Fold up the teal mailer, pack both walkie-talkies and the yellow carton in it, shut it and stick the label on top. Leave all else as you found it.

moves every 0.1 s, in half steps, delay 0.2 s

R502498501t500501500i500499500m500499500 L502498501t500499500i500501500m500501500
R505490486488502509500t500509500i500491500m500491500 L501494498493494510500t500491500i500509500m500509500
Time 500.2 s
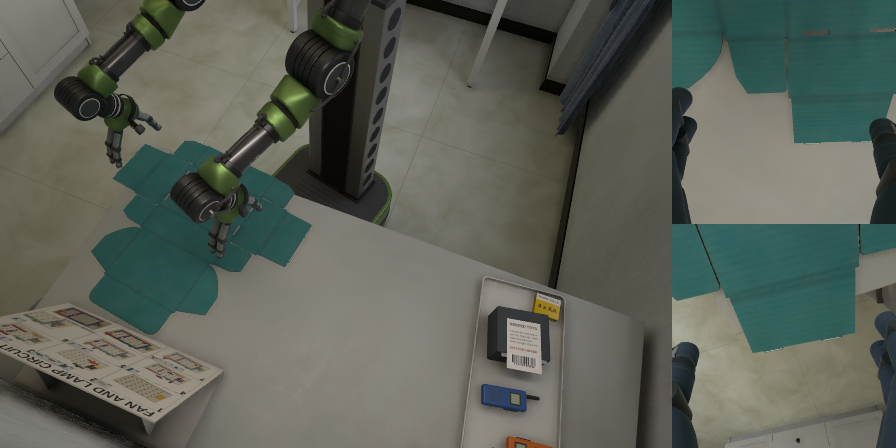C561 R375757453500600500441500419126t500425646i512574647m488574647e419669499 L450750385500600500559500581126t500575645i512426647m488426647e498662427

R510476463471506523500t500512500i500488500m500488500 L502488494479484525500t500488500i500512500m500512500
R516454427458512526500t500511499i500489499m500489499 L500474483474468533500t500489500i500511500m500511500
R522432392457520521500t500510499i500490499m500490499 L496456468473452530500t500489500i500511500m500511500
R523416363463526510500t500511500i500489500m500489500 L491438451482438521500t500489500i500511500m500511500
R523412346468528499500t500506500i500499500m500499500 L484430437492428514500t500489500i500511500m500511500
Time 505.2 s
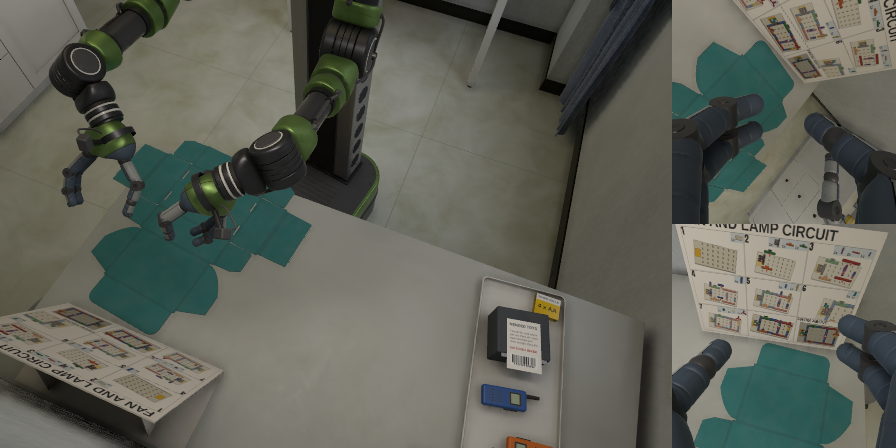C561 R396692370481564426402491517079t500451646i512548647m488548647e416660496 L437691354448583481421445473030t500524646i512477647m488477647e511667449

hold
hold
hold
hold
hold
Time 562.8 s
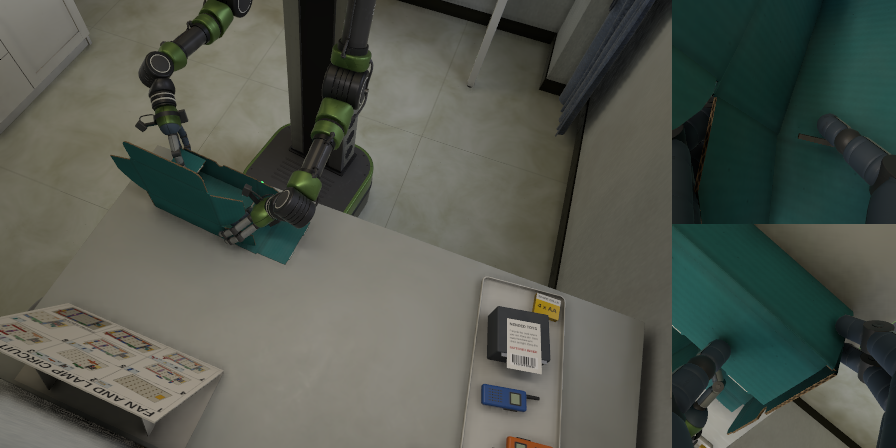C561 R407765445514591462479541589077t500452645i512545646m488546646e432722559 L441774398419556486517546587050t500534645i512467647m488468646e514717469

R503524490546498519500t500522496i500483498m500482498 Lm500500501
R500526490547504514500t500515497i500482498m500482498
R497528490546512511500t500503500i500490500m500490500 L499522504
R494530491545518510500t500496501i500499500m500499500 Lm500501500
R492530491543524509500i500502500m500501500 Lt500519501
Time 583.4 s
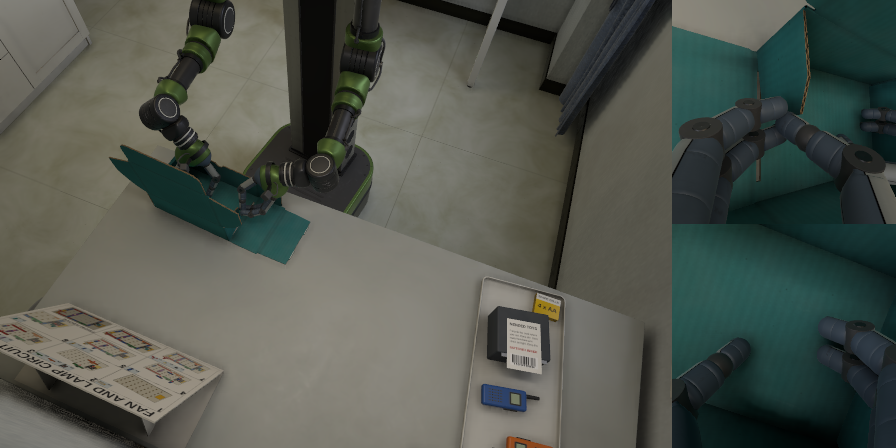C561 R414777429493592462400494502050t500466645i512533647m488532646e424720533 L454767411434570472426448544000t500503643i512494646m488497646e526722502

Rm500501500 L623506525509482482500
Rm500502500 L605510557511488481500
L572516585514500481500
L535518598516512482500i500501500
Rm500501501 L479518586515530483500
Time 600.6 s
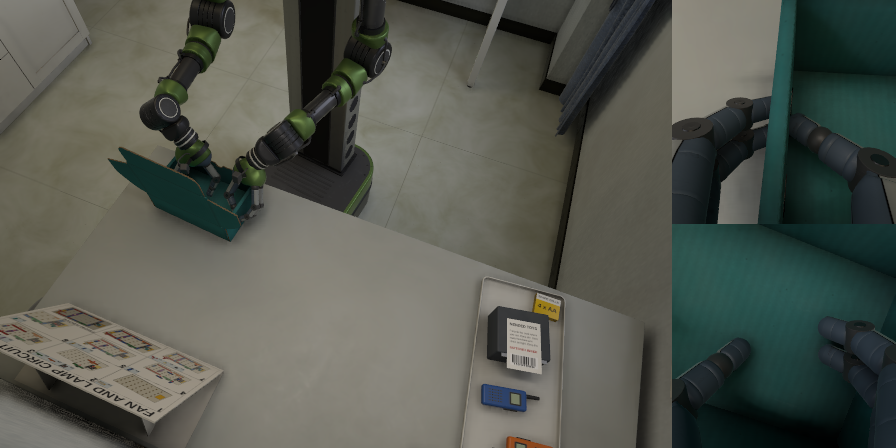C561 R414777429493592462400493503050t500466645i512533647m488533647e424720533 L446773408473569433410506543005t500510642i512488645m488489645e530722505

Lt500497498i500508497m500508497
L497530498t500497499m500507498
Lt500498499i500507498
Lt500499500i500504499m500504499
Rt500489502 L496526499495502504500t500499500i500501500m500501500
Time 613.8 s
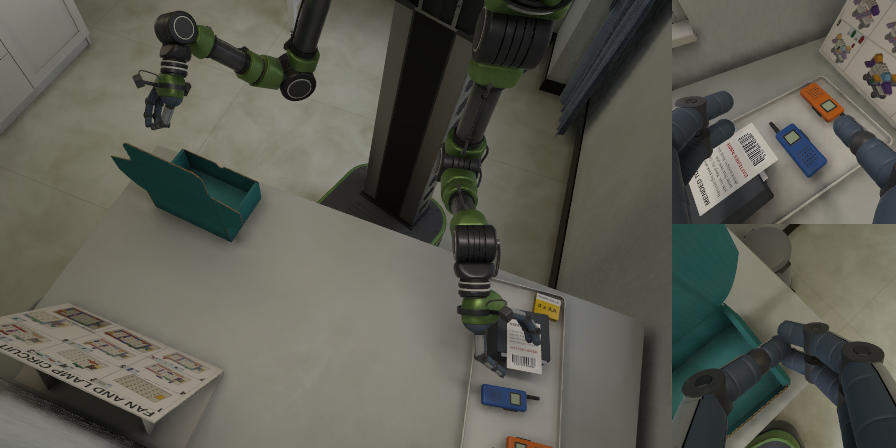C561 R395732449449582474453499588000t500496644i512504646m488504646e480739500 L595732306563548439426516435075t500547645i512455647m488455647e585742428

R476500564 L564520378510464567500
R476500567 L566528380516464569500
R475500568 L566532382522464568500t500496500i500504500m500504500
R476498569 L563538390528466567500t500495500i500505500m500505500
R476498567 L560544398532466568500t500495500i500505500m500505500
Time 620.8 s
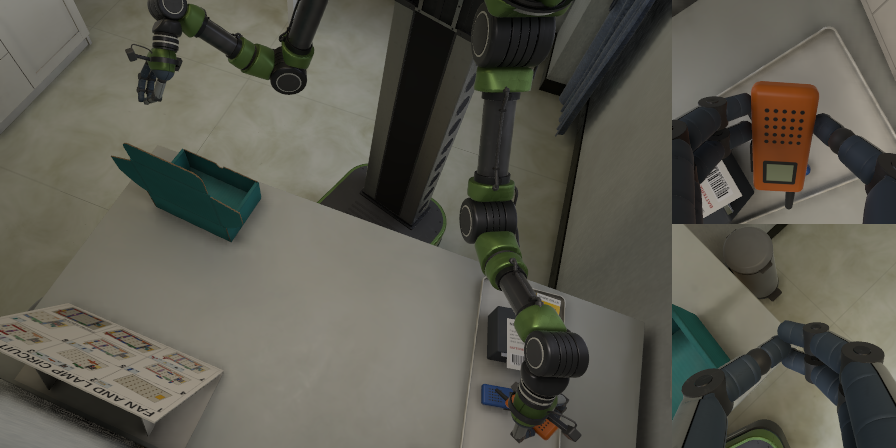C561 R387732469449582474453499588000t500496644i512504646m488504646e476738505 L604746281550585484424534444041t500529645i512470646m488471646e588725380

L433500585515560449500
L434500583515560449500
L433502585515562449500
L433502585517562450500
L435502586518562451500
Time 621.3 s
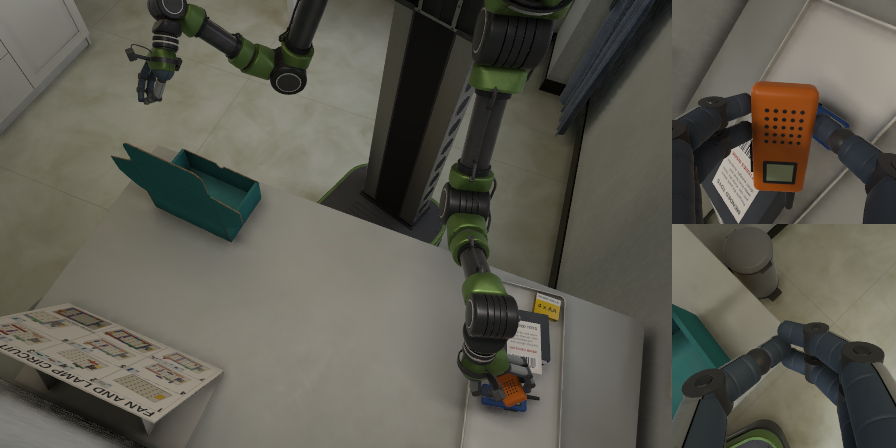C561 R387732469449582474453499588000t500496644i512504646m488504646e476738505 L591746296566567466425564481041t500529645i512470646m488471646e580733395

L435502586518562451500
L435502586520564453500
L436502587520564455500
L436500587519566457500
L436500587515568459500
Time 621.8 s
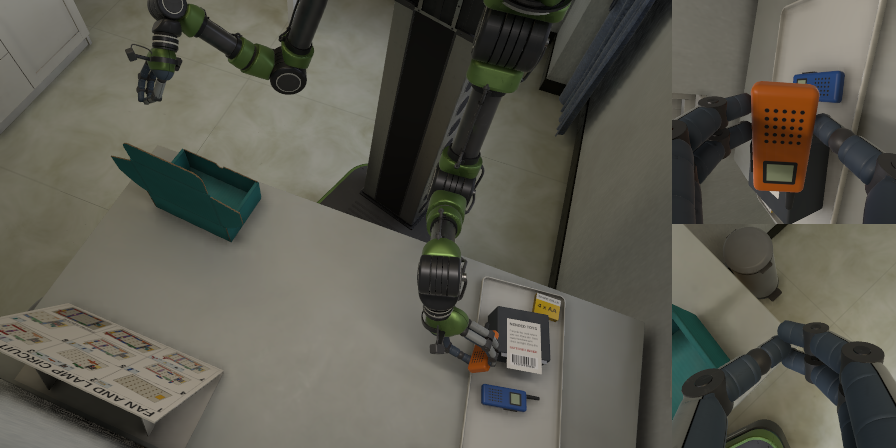C561 R387732470449582474453499588000t500496644i512504646m488504646e476738505 L578746312566551445450585517041t500529645i512470646m488471646e578739413

L436500587514570461500
L438502588513570462500
L439500587512572464500
L439500587512572464500
L439500584510572465500
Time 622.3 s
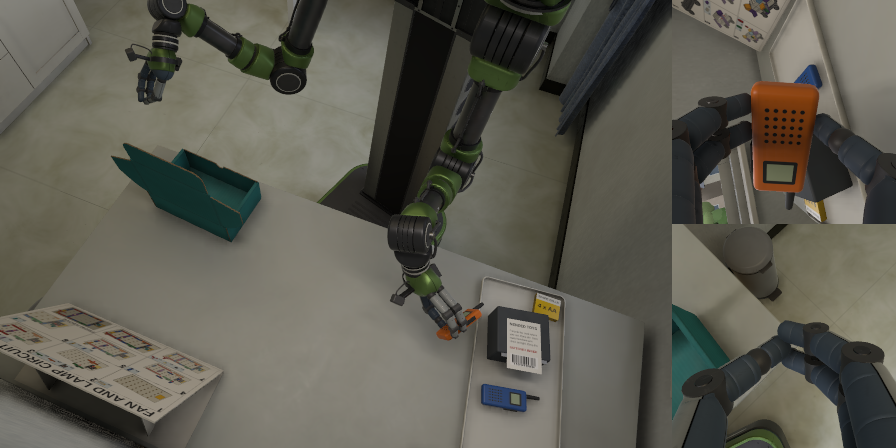C561 R387732470449582474453499588000t500496644i512504646m488504646e476738505 L565746328547542422487590541041t500529645i512470646m488471646e584742430

L437500583510572465500
L436500580512574467500
L435500579511574468500
L432500576512574469500
L432500572512572474500
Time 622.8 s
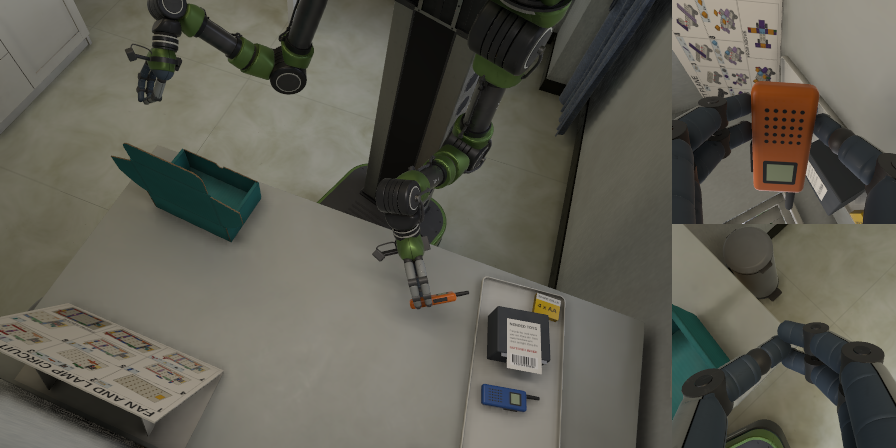C561 R387732470449582474453499588000t500496644i512504646m488504646e476738505 L552746343515541410529585543041t500529645i512470646m488471646e594741443

L451498553510554480500
L472498532
hold
hold
hold
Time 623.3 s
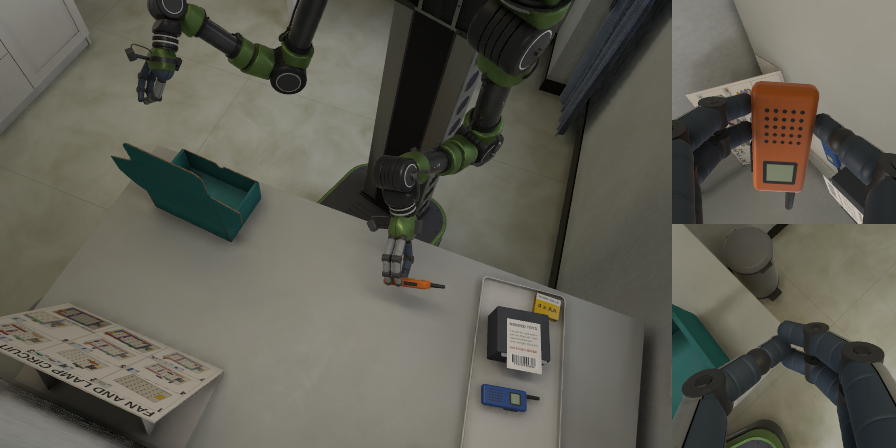C561 R387732470449582474453499588000t500496644i512504646m488504646e476738505 L542746353490546412552578534041t500529645i512470646m488471646e600740446

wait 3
R503498500 L503500500
L504500498
R506496499
hold
R504498501
hold
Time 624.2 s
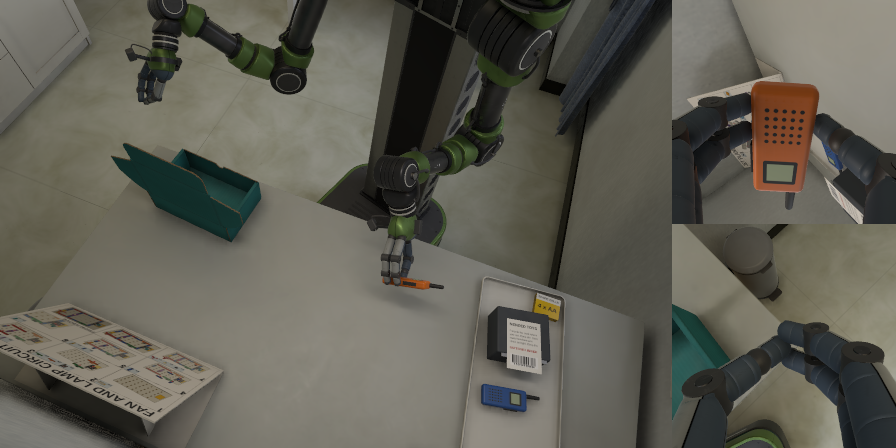C561 R387732469449582474453499588000t500496644i512504646m488504646e476738504 L542746353490546412553578534041t500529645i512470646m488471646e600740446

hold
L477500521503524492500
L452500542508546486500
L431500561510566480500
L420498568509574477500
L416498570509576474500
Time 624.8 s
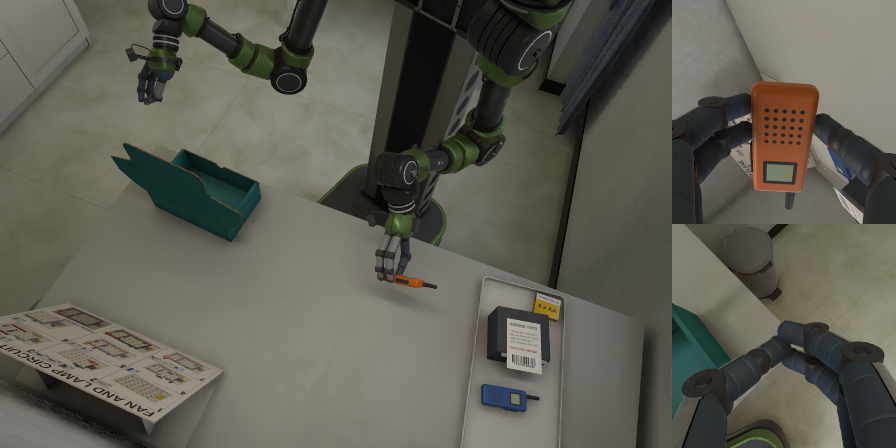C561 R387732469449582474453499588000t500496644i512504646m488504646e476738505 L536747357477549416562574526041t500529645i512470646m488471646e602740446

L414498571509578474500
L412500572506578475500
L410500573505578474500
L410498573502578474500
L410498573500576473500
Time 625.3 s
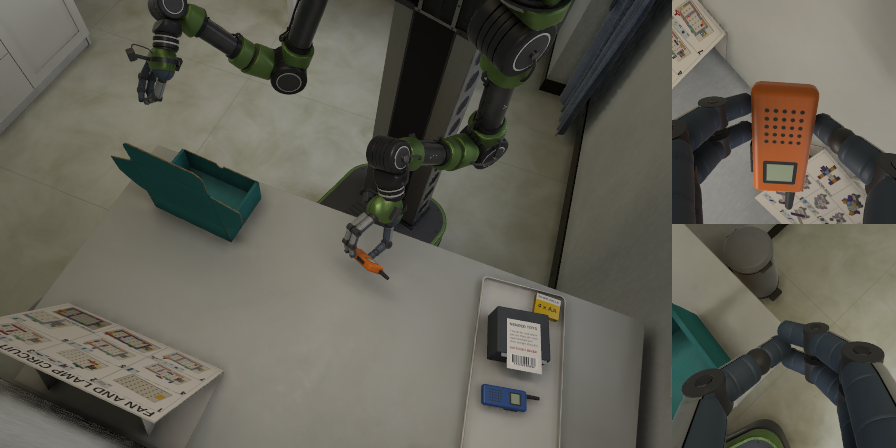C561 R387732469449582474453499588000t500496644i512504646m488504646e476738504 L519747371449559438579561493041t500529645i512470646m488471646e602740443

L410498573498576472500
L407498573497576470500
L404498573495576469500
L404498573492576467500
L404498573490576466500
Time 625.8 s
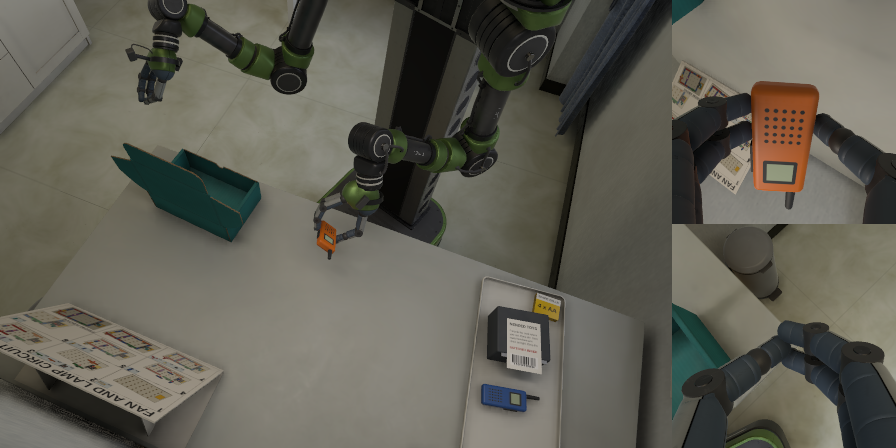C561 R387732469449582474453499588000t500496644i512504646m488504646e476738504 L500747386437570467576545453041t500529645i512470646m488471646e593742437

L404498573489574465500
L402498572489572465500
L399500570488570462500
L397500563488570459500
L396500558485568457500
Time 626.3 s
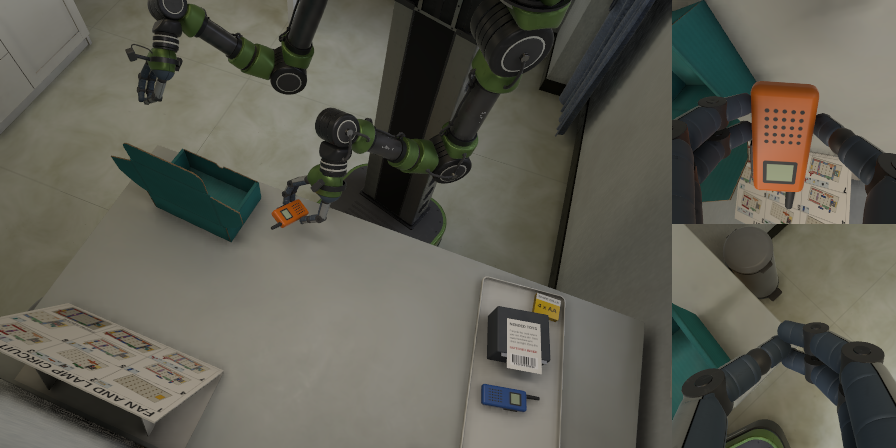C561 R387732469449582474453499588000t500496644i512504646m488504646e476738505 L481747400446583491552525418041t500529645i512470646m488471646e575741433

L397500549482568460500
L398502542477568463500
L401504537476570465500
L402504532474570468500
L406504527472570470500
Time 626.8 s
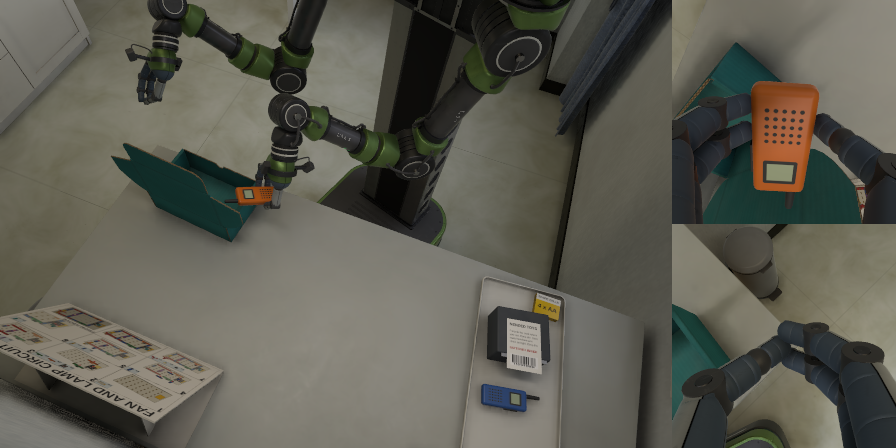C561 R387732470449582474453499588000t500496644i512504646m488504646e476738505 L461749410469595499514504401041t500529645i512470646m488471646e552736432

L408504527470570470500
L408504527469568468500
L408506527469564468500
L404510526478546476500
L404518526
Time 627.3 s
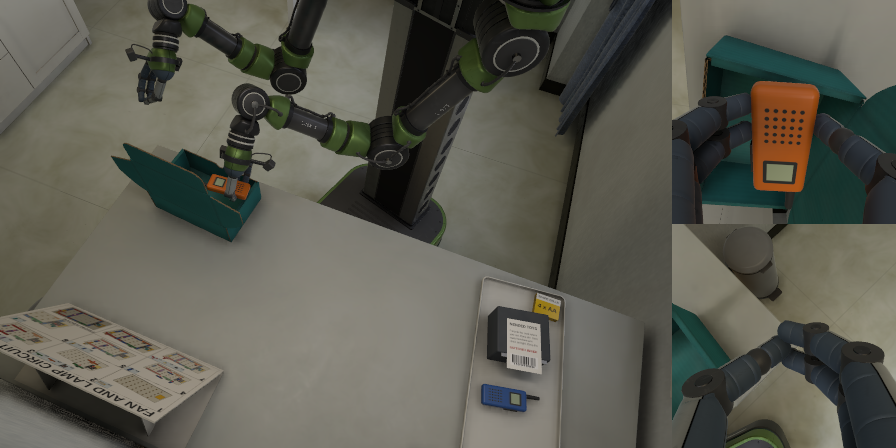C561 R387732470449582474453499588000t500496644i512504646m488504646e476738505 L443750415489599490468487406041t500529645i512470646m488471646e536728435

L421540519
L445566514
L471588506
L489596502
L498592499
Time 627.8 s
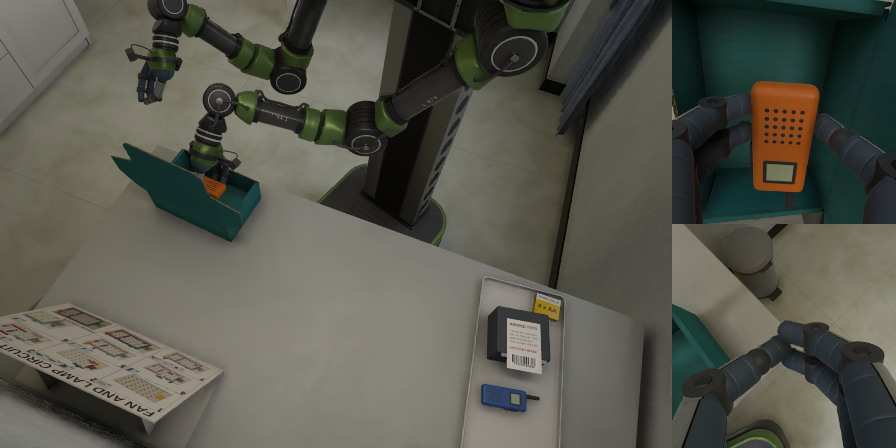C561 R387732470449582474453499588000t500496644i512504646m488504646e476738505 L429759418494599486456484412041t500529645i512470646m488471646e526720438

L501582498
L503568500
L503552500
L503532500
L503516500
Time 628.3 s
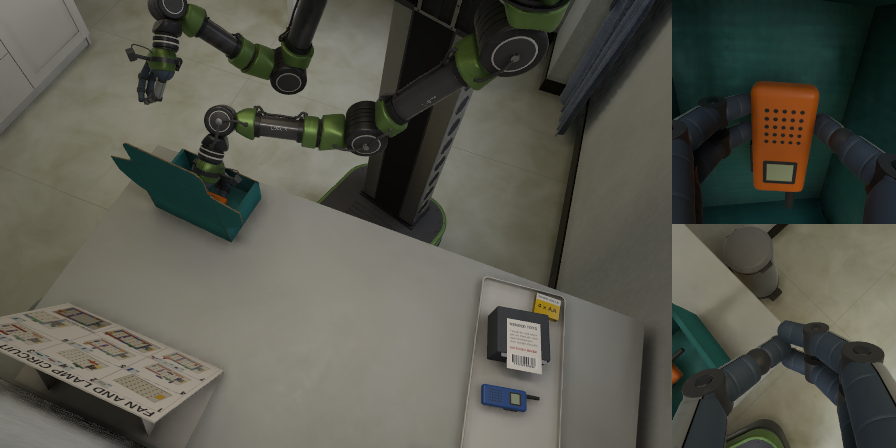C561 R387732470449582474453499588000t500496644i512504646m488504646e476738505 L428775418493599486456484412041t500529645i512470646m488471646e526720438

hold
hold
hold
Lt500493499i500507499m500507499
Lt500498500i500502500m500502500
Lt500501500i500499500m500499500
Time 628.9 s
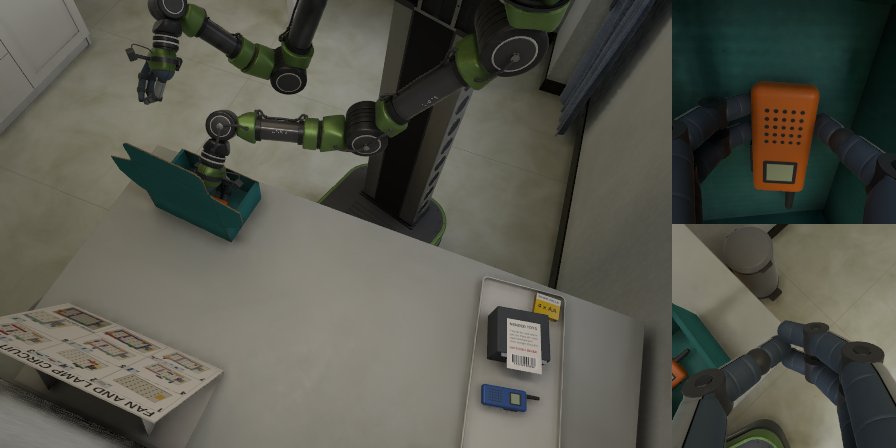C561 R387732470449582474453499588000t500496644i512504646m488504646e476738505 L428777418493599486456484411041t500529645i512470646m488471646e526720437

Lt500502500i500498500m500498500
Lt500502500i500496500m500496500
Lt500503499i500495500m500495500
Lt500506500i500492501m500492501
Li500492501m500492501
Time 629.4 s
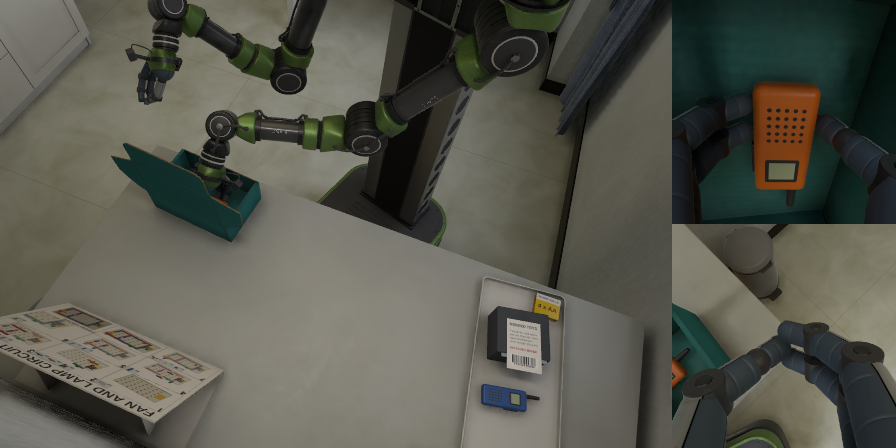C561 R387732469449582474453499588000t500496644i512504646m488504646e476738505 L428777418493599486456484411047t500533645i512469646m488469646e526720437

Li500492501m500492501
Lt500501500i500493500m500493500
Li500493500
Lm500494500
L503498502i500495501
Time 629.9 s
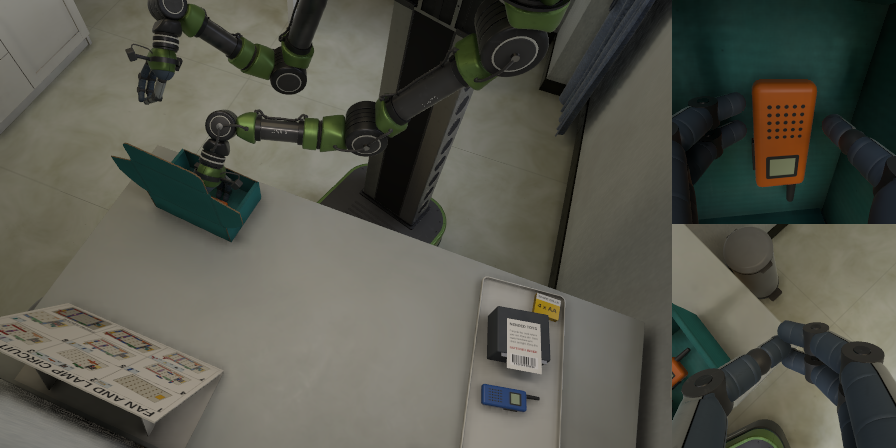C561 R387732469449582474453499588000t500496644i512504646m488504646e476738505 L428776418493599486456484411058t500538645i512463646m488463646e526720437

L503478502
L503454502m500497501
L503432500i500500501m500502500
R503496500 L503420500i500504500m500504500
L505414504i500505499m500504500
L510410507t500506500i500497499m500496500
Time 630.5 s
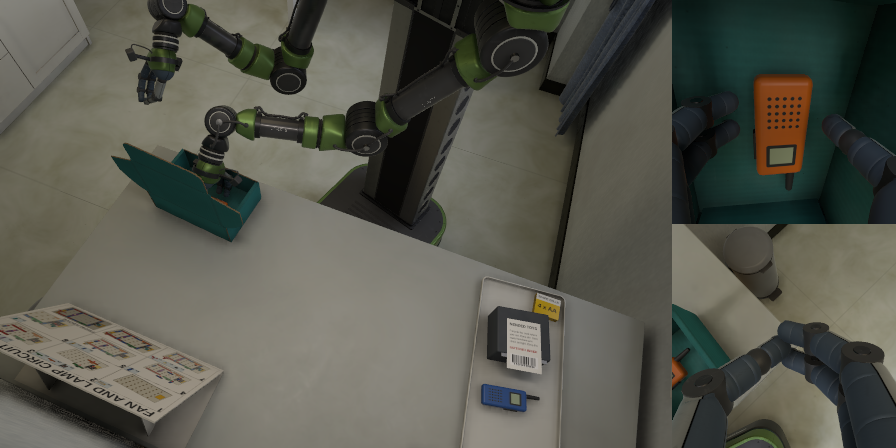C561 R387732470449582474453499588000t500496644i512504646m488504646e476738505 L428770418493599486456484412061t500538645i512459647m488460647e526720437

L530402507502490504500t500515500i500487500m500487500
L556400501507478508500t500522500i500479500m500479500
L597422487506464505500t500521500i500479500m500479500
L631448470507456500500
L656476456506450495500
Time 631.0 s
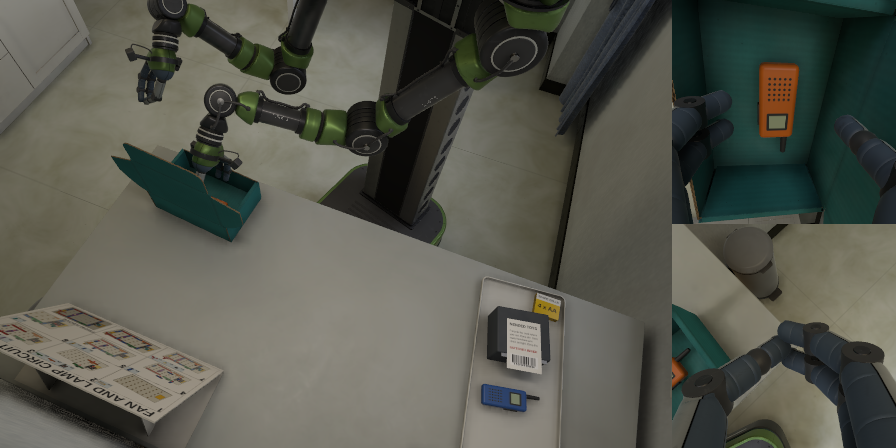C561 R387732469449582474453499588000t500496644i512504646m488504646e476738504 L432752419491599487462485409092t500555646i512446647m488446647e529722438

L668488447506448492500
L671494439502452497500
L670496434496456502500
L666496423490460507500
L661496412486462509500
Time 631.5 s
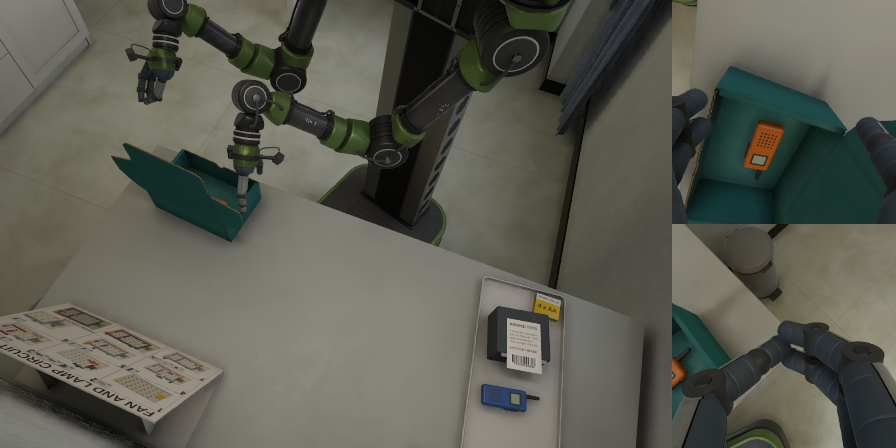C561 R387732469449582473453499588000t500496644i512504646m488504646e476738504 L461747410496599489492488401111t500564646i512437647m488437647e545733434

L654496402485462507500
L648498393486460505500
L644498388488456503500
L641498385488454503500
L641498385489452502500
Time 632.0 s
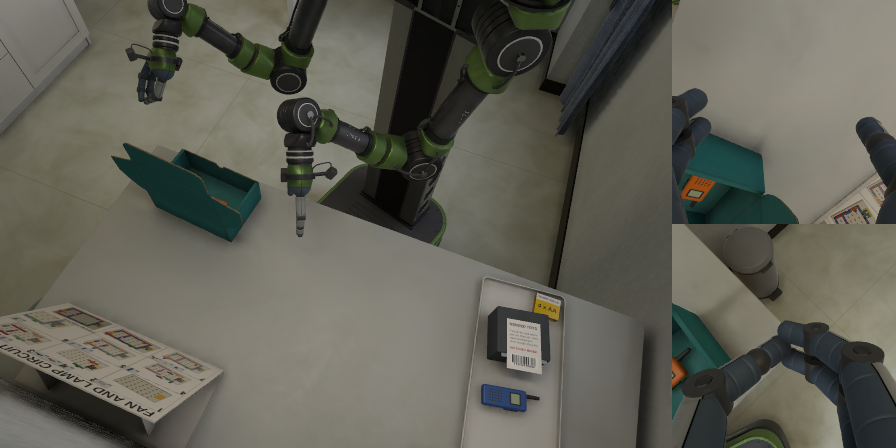C561 R387732469449582473453499588000t500496644i512504646m488504646e476738505 L490747392494598480517481403111t500565646i512436647m488437647e566740431

L642498384492450501500
L642498384494448501500
L642498384496446502500
L641500382498444503500
L640500384499444504500
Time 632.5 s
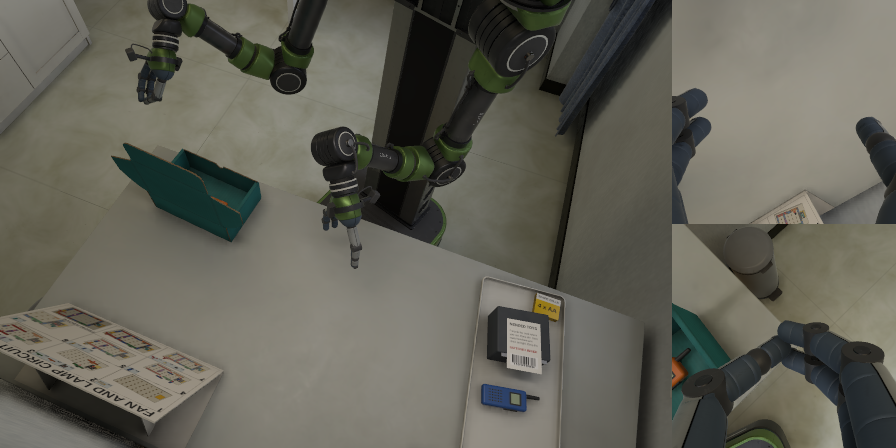C561 R387732469449582473453499588000t500496644i512504646m488504646e476738505 L516746370500597474547478415111t500565646i512436647m488437647e576741430

L638504383504444505500
L635508383505444506500
L632514384507446508500
L630516384508448509500
L630518384511452508500
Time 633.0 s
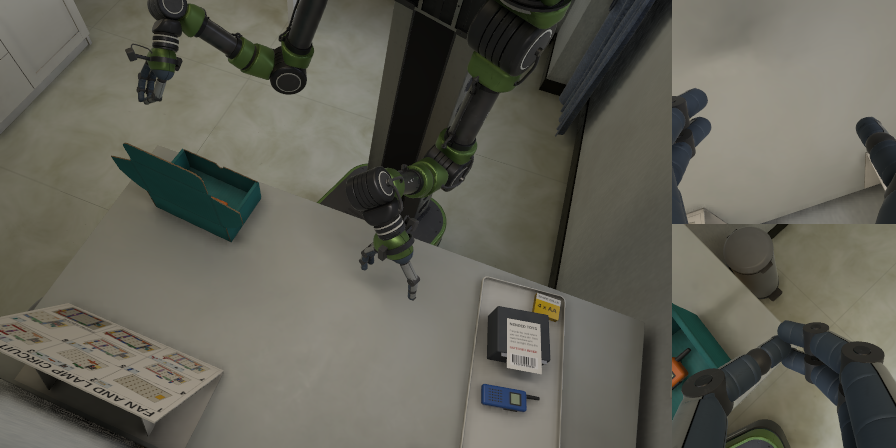C561 R387732469449582473453499588000t500496644i512504646m488504646e476738505 L542747348505597478575482437111t500565646i512436647m488437647e577741424

L630518384513454509500
L630520384513456509500
L630520384516458509500
L627520385516460509500
L627520385518464509500
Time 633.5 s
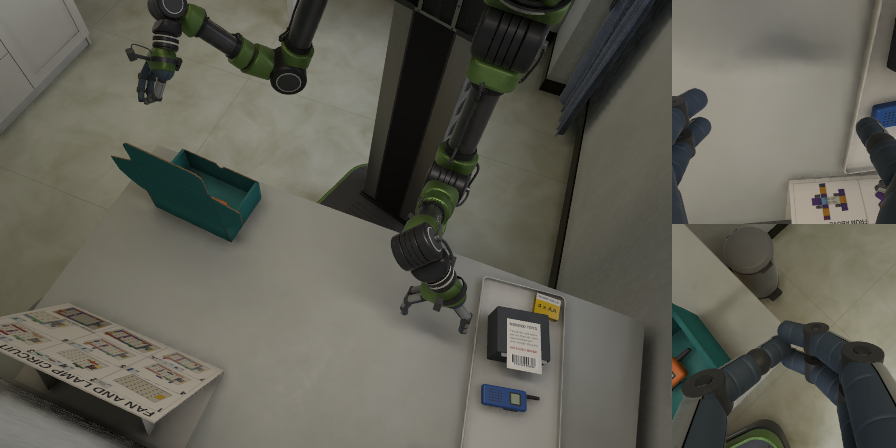C561 R387732469449582473453499588000t500496644i512504646m488504646e476738505 L565750327504599487592492462111t500565646i512436647m488437647e576738408

L628520386517468507500
L628518386514474505500
L627518387508482503500
L621516395
L591512423
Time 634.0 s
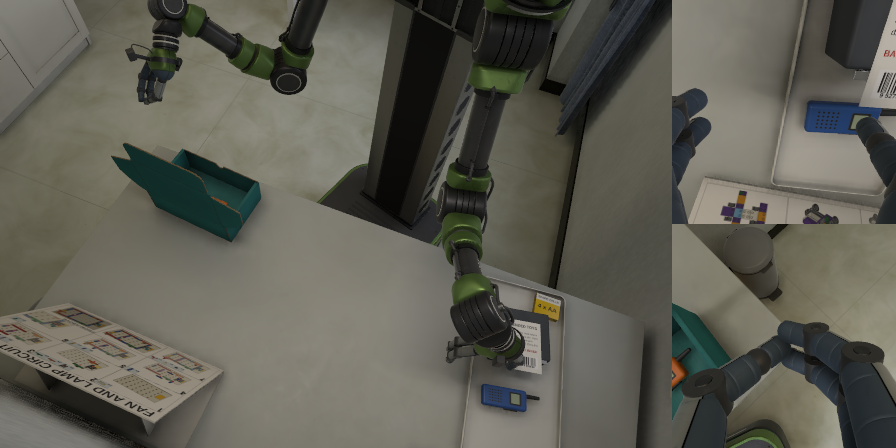C561 R387732469449582474453499588000t500496644i512504646m488504646e476738505 L589755305500600500598500482111t500565646i512436647m488437647e582729386

hold
hold
hold
hold
hold
